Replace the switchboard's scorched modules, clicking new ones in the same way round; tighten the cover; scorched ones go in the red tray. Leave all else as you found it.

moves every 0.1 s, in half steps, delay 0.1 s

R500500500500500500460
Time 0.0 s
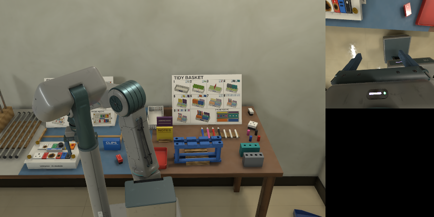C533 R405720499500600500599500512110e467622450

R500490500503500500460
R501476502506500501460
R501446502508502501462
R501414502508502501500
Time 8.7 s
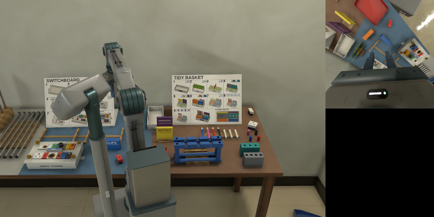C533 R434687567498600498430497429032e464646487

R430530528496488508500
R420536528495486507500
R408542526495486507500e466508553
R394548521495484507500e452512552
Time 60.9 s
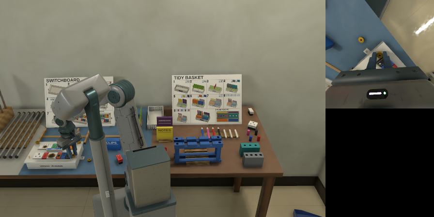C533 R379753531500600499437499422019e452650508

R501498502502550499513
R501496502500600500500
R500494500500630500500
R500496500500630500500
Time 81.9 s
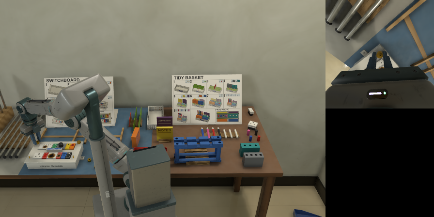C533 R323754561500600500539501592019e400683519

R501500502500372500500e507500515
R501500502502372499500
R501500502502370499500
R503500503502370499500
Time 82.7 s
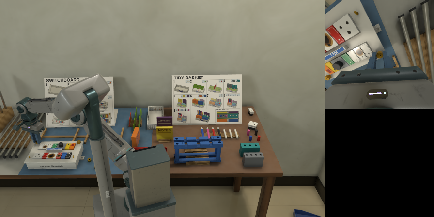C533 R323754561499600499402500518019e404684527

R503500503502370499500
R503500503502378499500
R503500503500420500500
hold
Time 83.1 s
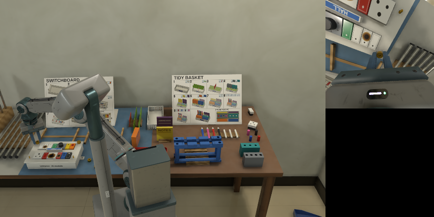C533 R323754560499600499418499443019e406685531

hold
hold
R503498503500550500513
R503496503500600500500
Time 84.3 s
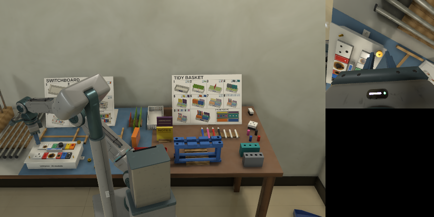C533 R323753561500600500469500595032e402683523

R500500500500630500500
R500498500500630500500
R502500499500630500500e486500473
R502500499501630502500
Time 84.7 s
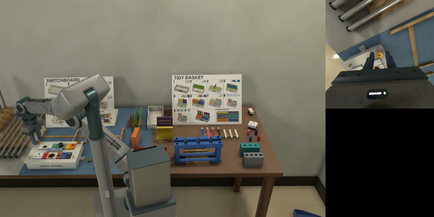C533 R323753561500600500555500583032e399683518

R499500498501628502500
R500498500500628500500
R500500500498630501500
R500500500498630501500
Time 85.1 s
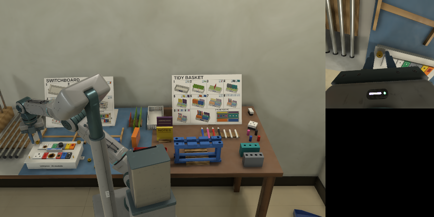C533 R323753561500600500600500509032e397684514

R500502500500630500500
R500504500500630500500
R502504499500630500500
R502502499501630502500
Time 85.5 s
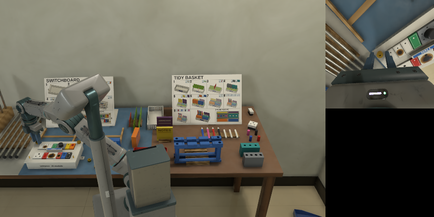C533 R323754561500600499569500428032e394685510

R500502500500630500500
R499500498500612500468
R500500500500530500500
R500500500500438500500
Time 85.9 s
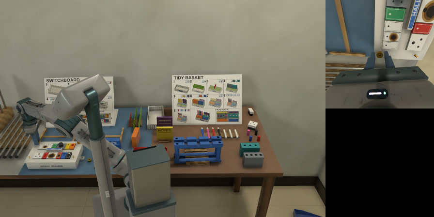C533 R323754561500600500511500401018e392686508

R500500500500382500500e508494514
R501500502500370500500
R501500502500370500500
R501500502500370500500
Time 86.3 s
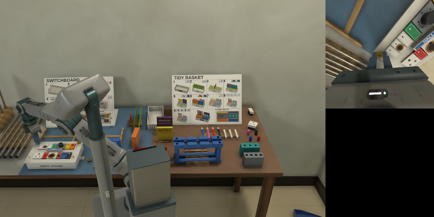C533 R323754561500600500581500441018e395684511

R501500502500370500500
R501500502500370500500
R501500502500370500500
R501500502502370499500
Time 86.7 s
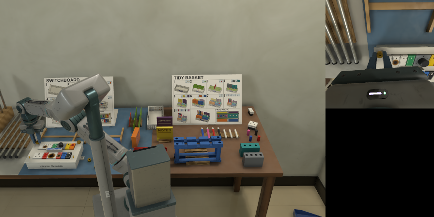C533 R323754561499600500596501527018e397683515

R501500502502370499500
R501500502502370499500
R501500502499370498500
R501500502499370498500
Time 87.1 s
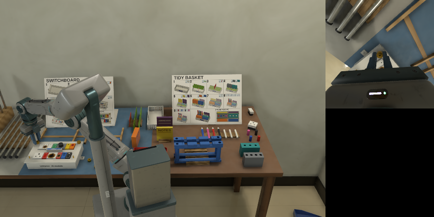C533 R323754561499600500539501592017e400683519

R501500502502370499500
R501500502500370500500
R501500502500370500500
R503500503500370500500
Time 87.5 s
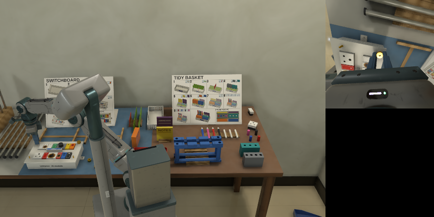C533 R323754561500600499452500588017e402683524

R503500503500370500500e507502515
R503500503502372499500
R503500503502372499500
R503500503502370499500
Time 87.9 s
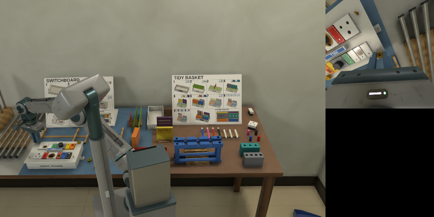C533 R323754561500600500402500518017e404684527

R503500503500370500500
R503500503500378500500
R503500503500420500500
R503500503500466500500
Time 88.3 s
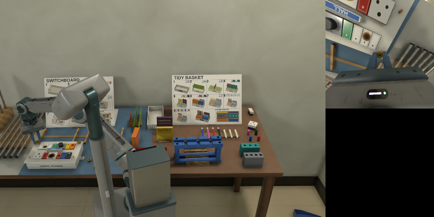C533 R323754561499600499418499443017e405685531

hold
hold
R503498503500552500515
R503496503500602500500
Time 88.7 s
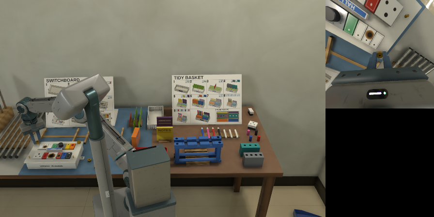C533 R323754561499600499414499449026e405685531

R501496502500630500500
R499496498500630500500
R499498498500630500500
R499498498500630500500
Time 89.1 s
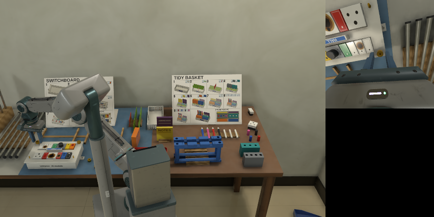C533 R323753561499600500407500536032e404684527

R502500499500628500500
R502500499500628500500
R502500499500630500500
R499500498500630500500
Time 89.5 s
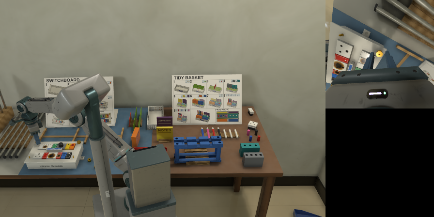C533 R323753561500600500469500595032e402683522

R500498500500630500500
R500498500500630500500
R500500500500630500500
R500502500500630500500
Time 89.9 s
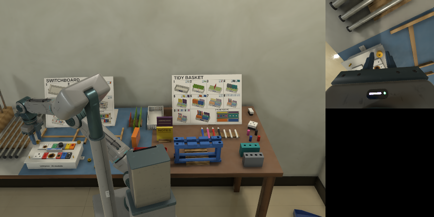C533 R323753561500600500555500584032e399683518

R500500500500630500500
R500498500500630500500
R500500500501630502500e487504474
R502500499501628502500
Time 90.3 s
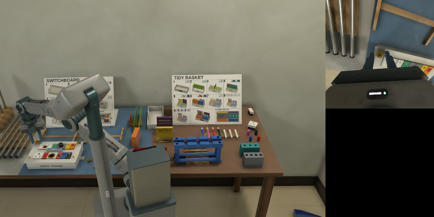C533 R323753561500600500600500509032e397684514

R502502499500628500500
R500502500498630501500
R500504500498630501500
R500502500501630502500
